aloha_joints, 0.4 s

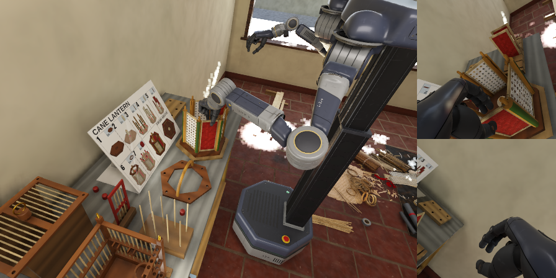R joints -63 -54 96 121 77 -55 -18, 417 -351 337, 35 6 -93, 91 20 36, 19, tips 15 30 124, 24 64 126, 7 64 125, -10 40 66, -22 39 59. L joints 71 59 -92 98 80 -58 -37, 476 212 202, 4 -3 -100, -53 85 -4, 19, tips 15 -30 124, 23 -64 125, 7 -64 126, -10 -41 63, -22 -40 58. Torso joints 722. Base. Camera 307 938 735, 17 -74 -65, -95 -30 9
[1.232, 1.033, -1.608, 1.709, 1.397, -1.015, -0.647, 0.19, 0.015, -0.030, 0.124, 0.023, -0.064, 0.125, 0.007, -0.064, 0.126, -0.010, -0.041, 0.063, -0.022, -0.040, 0.058, -1.094, -0.941, 1.672, 2.116, 1.337, -0.964, -0.313, 0.19, 0.015, 0.030, 0.124, 0.024, 0.064, 0.126, 0.007, 0.064, 0.125, -0.010, 0.040, 0.066, -0.022, 0.039, 0.059, 0.722, 0.000, 0.000, 0.000]

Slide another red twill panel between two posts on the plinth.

[1.071, 1.129, -1.528, 1.770, 1.400, -1.058, -0.455, 0.16, 0.015, -0.033, 0.124, 0.023, -0.064, 0.125, 0.007, -0.062, 0.125, -0.010, -0.040, 0.066, -0.021, -0.039, 0.060, -1.099, -0.945, 1.679, 2.114, 1.341, -0.966, -0.310, 0.20, 0.015, 0.030, 0.124, 0.024, 0.064, 0.125, 0.007, 0.064, 0.125, -0.010, 0.040, 0.065, -0.021, 0.039, 0.059, 0.720, 0.000, 0.000, 0.001]
